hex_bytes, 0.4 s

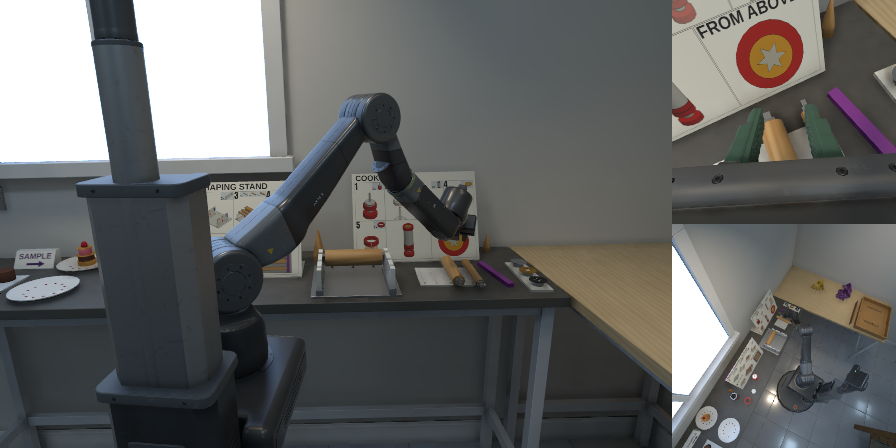R 358 378 1250, 25 62 74, 93 5 -36, 38. Base. Camera 496, -1 26 97, 100 2 0

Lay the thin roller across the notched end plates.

6739E18A5A028455F4A73800800800
